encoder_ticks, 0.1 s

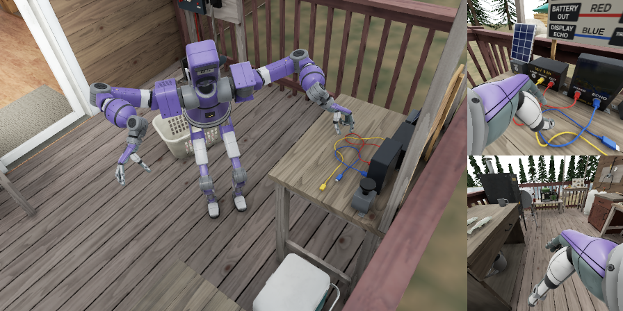R joints 49 111 -5 134 -117 72 -48, 481 -381 154, 54 20 -82, 34 -94 0, 96, tips 15 -12 123, 21 106 124, 4 106 125, -13 107 122. L joints 97 106 -58 115 54 -68 117, 461 568 121, 58 -4 -81, -8 -100 -1, 21, tips 15 -22 125, 15 -72 125, 6 -44 74, -10 -40 66. Torso joints 297. Base. Camera 1546 -80 1256, -69 8 -72, 21 97 -10
2610,3314,1990,3572,715,2862,1505,96,15,-12,123,21,106,124,4,106,125,-13,107,122,3155,3254,1388,3354,2664,1272,3377,21,15,-22,125,15,-72,125,6,-44,74,-10,-40,66,297,0,0,2048

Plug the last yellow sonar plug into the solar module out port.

2609,3314,1991,3571,715,2863,1505,96,15,-12,123,21,106,124,4,106,125,-13,107,122,3161,3293,1384,3393,2722,1344,3295,20,15,-22,125,15,-72,125,6,-44,74,-10,-40,66,297,0,0,2048
